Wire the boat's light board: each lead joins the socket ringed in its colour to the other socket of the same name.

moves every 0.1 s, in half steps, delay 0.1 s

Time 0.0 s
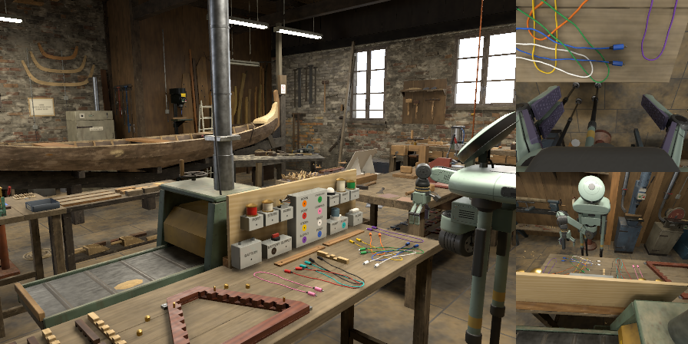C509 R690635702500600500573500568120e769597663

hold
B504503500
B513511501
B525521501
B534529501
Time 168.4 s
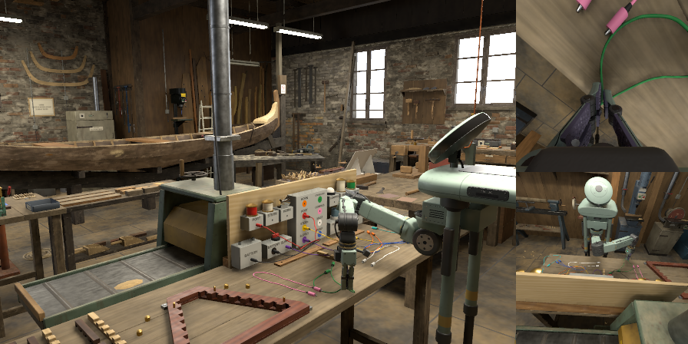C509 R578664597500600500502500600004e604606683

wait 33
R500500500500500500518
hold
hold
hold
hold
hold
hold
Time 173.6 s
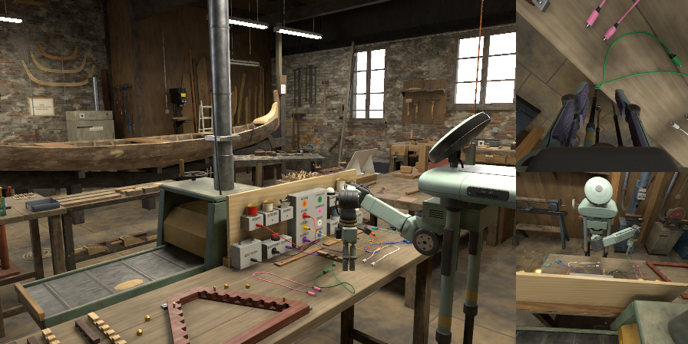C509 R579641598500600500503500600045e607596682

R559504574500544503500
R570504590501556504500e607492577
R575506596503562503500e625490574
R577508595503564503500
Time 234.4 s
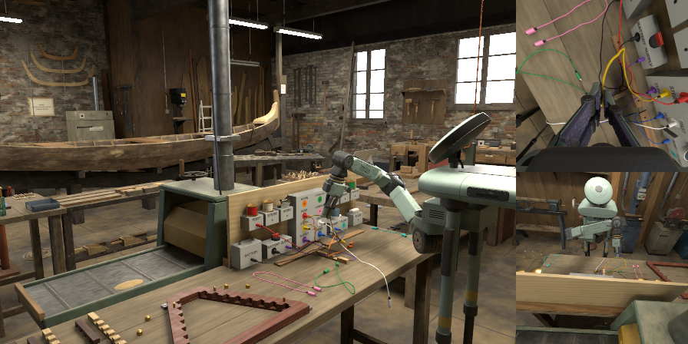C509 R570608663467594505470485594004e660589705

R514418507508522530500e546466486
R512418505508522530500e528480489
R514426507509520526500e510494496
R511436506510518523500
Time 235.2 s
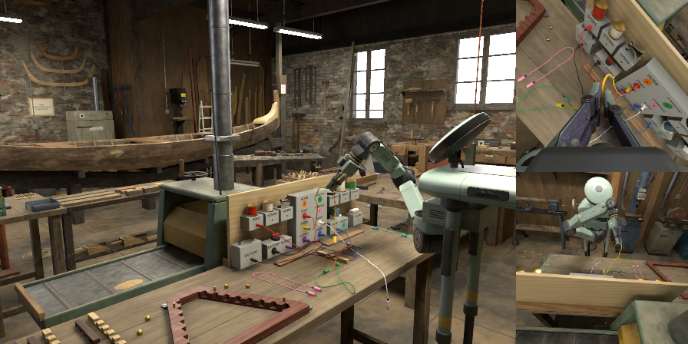C509 R575582665441577524501471596004e668582702

hold
hold
hold
hold
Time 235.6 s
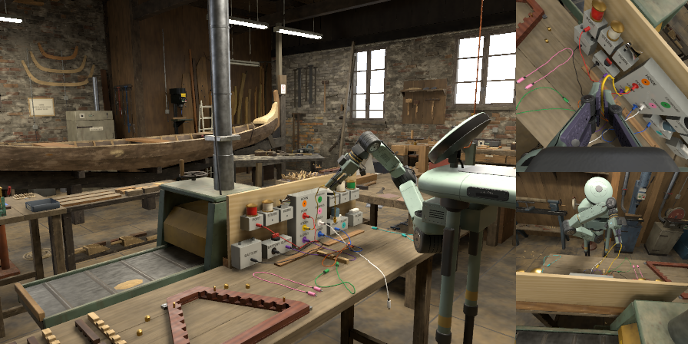C509 R575581665441577525502470596004e668582702

hold
hold
hold
hold
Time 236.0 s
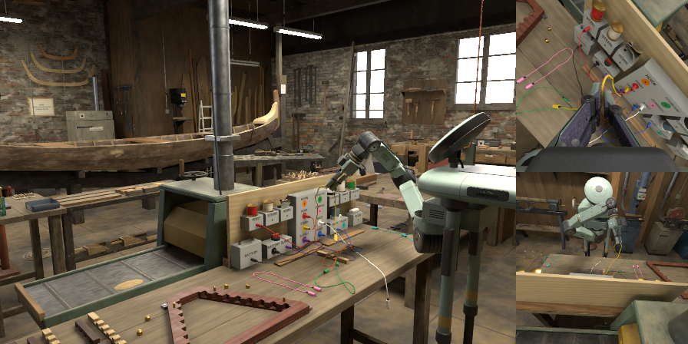C509 R575581665441577525502470596004e668582702

hold
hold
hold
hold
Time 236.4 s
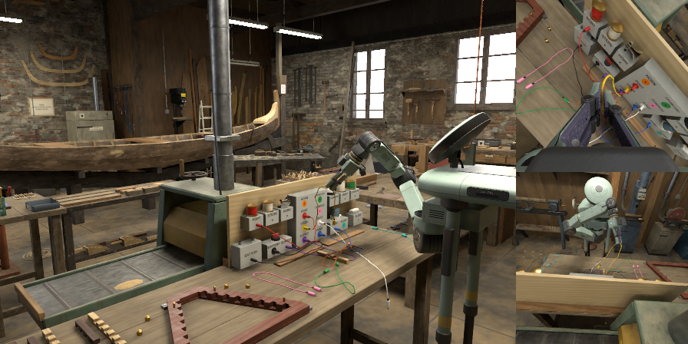C509 R575581665441577525502470596004e668582702

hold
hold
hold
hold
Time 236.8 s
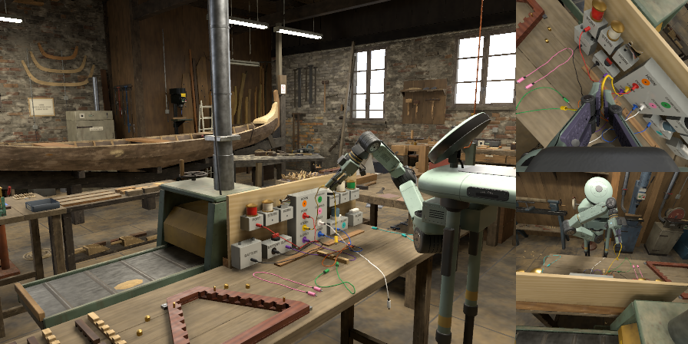C509 R575581665441577525502470596004e668582702

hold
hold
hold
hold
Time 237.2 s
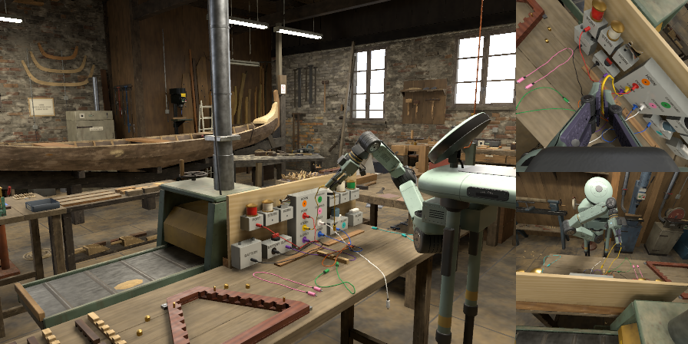C509 R575581665441577525502470596004e668582702

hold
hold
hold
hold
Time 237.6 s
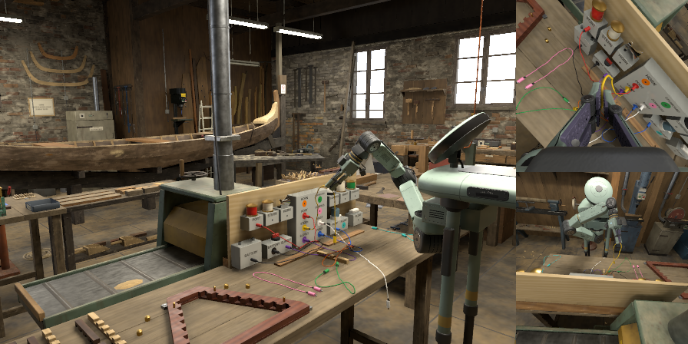C509 R575581665441577525502470596004e668582702

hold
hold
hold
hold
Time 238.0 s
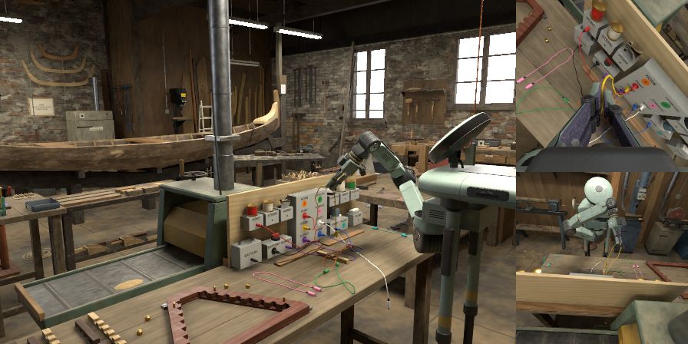C509 R575581665441577525502470596004e668582702

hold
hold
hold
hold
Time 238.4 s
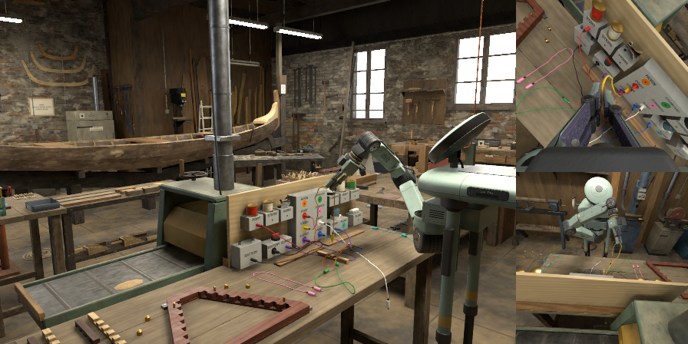C509 R575581665441577525502470596004e668582702

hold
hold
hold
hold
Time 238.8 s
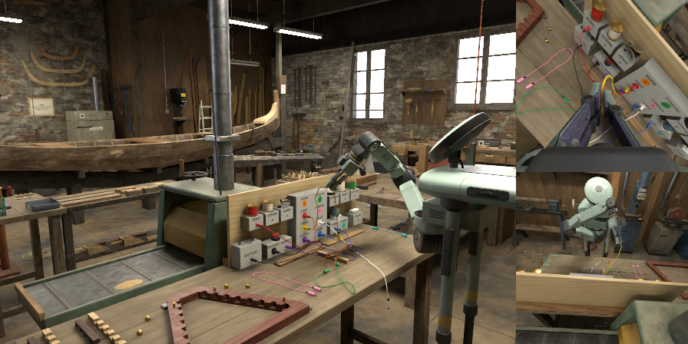C509 R575581665441577525502470596004e668582702

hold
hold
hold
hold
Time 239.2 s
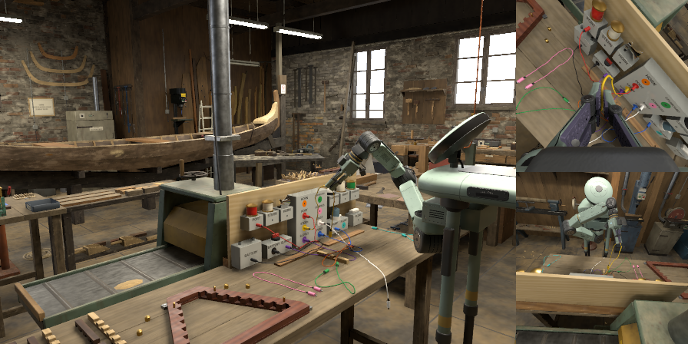C509 R575581665441577525502470596004e668582702

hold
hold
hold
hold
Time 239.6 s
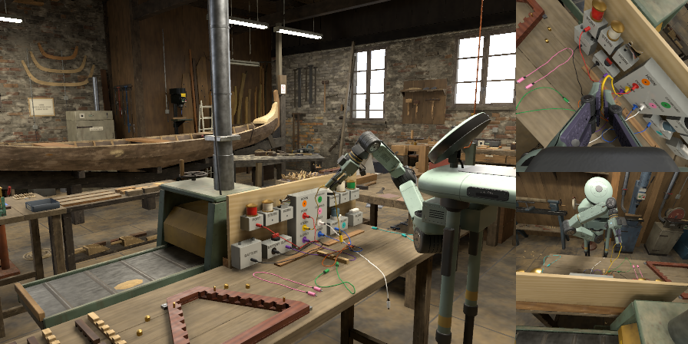C509 R575581665441577525502470596004e668582702

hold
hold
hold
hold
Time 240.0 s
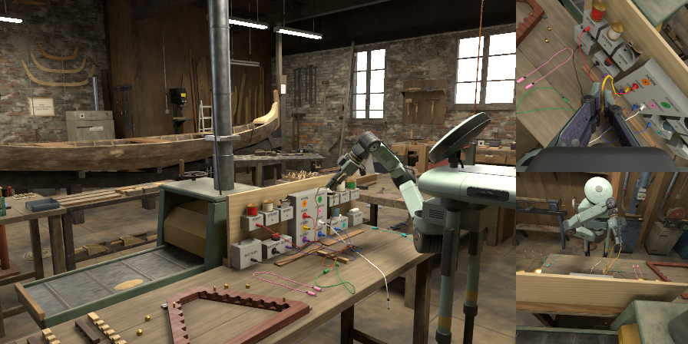C509 R575581665441577525502470596004e668582702

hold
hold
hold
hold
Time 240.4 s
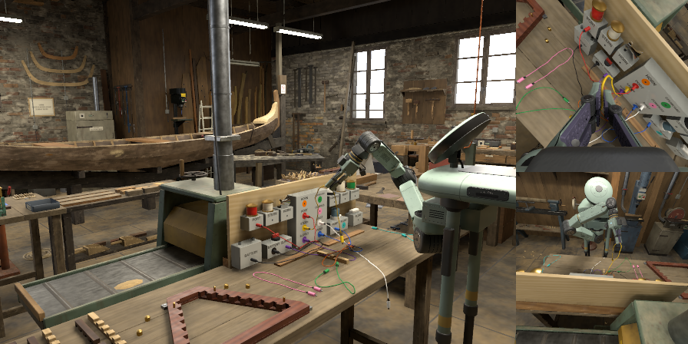C509 R575581665441577525502470596004e668582702

R497500497
R493502495499502498500
R489506494496504498500
R482508492496506498500
